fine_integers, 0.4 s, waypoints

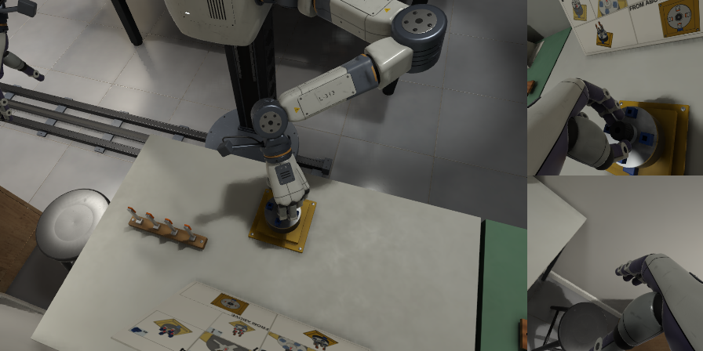R 540 -253 291, 0 0 -100, 100 0 0, 96, tips 15 -12 123, 21 106 124, 4 106 125, -13 107 122, -28 104 102. L 539 335 91, 0 -1 -100, -78 -63 0, 27, tips 15 -26 124, 24 -68 125, 7 -67 125, -10 -40 66, -21 -40 59. Camera 850 448 834, -44 -21 -87, -32 94 -7
54015,-25291,29057,22212,22213,-16,9600,1495,-1203,12306,2111,10564,12424,395,10632,12533,-1255,10668,12163,-2814,10436,10223,53854,33519,9092,28288,-13527,115,2693,1513,-2556,12437,2383,-6758,12502,660,-6741,12522,-973,-4015,6586,-2142,-3960,5907

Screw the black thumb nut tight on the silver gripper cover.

54051,-25323,29046,22216,22225,-1,9600,1492,-1200,12307,2112,10562,12425,393,10631,12533,-1256,10666,12164,-2815,10434,10224,53933,33666,9053,31393,157,-8,2682,1440,-2538,12441,2383,-6764,12500,661,-6737,12518,-976,-3993,6538,-2084,-3967,5820
